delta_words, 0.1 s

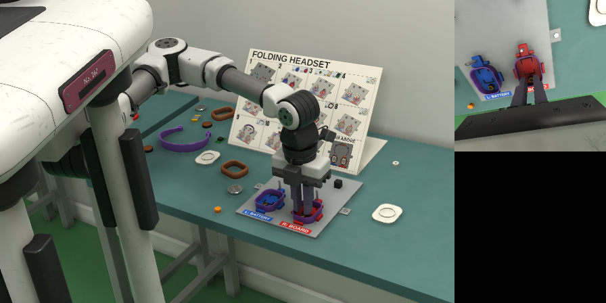R 78 771 1098, 0 100 0, 82 1 -58, 14. Base. Camera 1546, -5 49 87, 99 10 0

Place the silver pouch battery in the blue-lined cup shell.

R left 13 up 26 away 20 ccw 1 open 16 B500500500
